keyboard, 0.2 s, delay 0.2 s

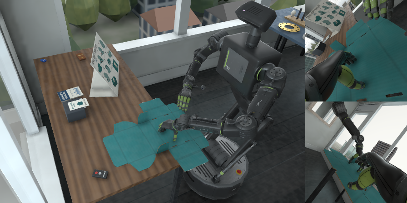R 239 1079 1145, -18 71 -68, -17 -71 -69, 69, tips 15 4 125, 21 89 126, 4 89 126, -13 89 122, -28 91 108. L 135 1117 973, -5 100 -4, 59 0 -81, 76, tips 15 0 124, 20 -93 125, 4 -90 125, -12 -92 121, -28 -94 108. Base. Camera 1134, 2 66 75, 100 -3 0

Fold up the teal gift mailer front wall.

R> a8 f16 s12 e1 x1 L> x3
